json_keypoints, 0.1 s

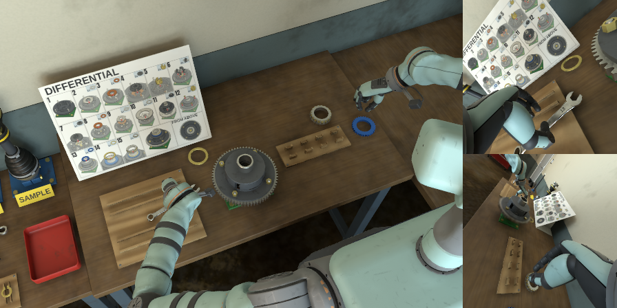R 473 -229 203, 0 0 -100, 58 82 0, 0, tips 12 30 105, 13 48 106, 5 37 63. L 496 319 35, 4 -4 -100, -97 -25 -3, 13, tips 14 -21 90, 15 -56 91, 5 -36 62. Base. Camera -87 366 1180, 49 -18 -85, -37 -93 -1
{"right": {"points": [472.9, -229.5, 323.4, 467.4, -237.4, 203.4, 479.0, -221.1, 203.4], "thumb": [12.5, 30.1, 104.7], "index": [13.3, 48.0, 105.5], "middle": [4.9, 37.0, 62.6]}, "left": {"points": [490.9, 324.5, 154.7, 479.7, 315.3, 34.4, 511.6, 323.4, 35.3], "thumb": [14.2, -20.7, 90.2], "index": [14.6, -55.9, 91.4], "middle": [5.4, -36.4, 61.7]}, "base": [0.0, 0.0, 0.000]}

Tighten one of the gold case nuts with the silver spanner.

{"right": {"points": [472.8, -229.5, 323.5, 467.2, -237.4, 203.4, 478.8, -221.1, 203.5], "thumb": [12.8, 30.6, 104.2], "index": [13.1, 47.8, 105.4], "middle": [4.9, 36.9, 63.1]}, "left": {"points": [490.9, 323.9, 150.7, 480.2, 314.9, 30.4, 511.1, 322.8, 31.3], "thumb": [14.1, -21.6, 90.6], "index": [14.6, -55.7, 91.3], "middle": [5.4, -37.4, 62.1]}, "base": [0.0, 0.1, 0.000]}
